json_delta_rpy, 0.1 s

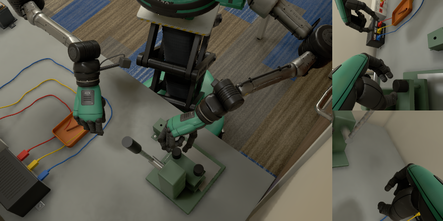R 548 -36 156, 6 2 -100, 93 35 7, 14, tips 15 27 124, 15 67 125, 6 44 74, -9 40 66, -21 39 59. L 530 185 130, 47 4 -88, -24 97 -9, 29, tips 16 -25 124, 23 -69 125, 6 -69 124, -10 -40 66, -21 -39 59. Base. Camera 853 309 958, -45 -20 -87, -35 94 -4

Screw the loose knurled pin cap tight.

{"left": {"position": {"x": 0.5, "y": -0.4, "z": -0.4}, "rotation": {"roll": 0.3, "pitch": 0.1, "yaw": 6.2}, "grip": 0.36}}
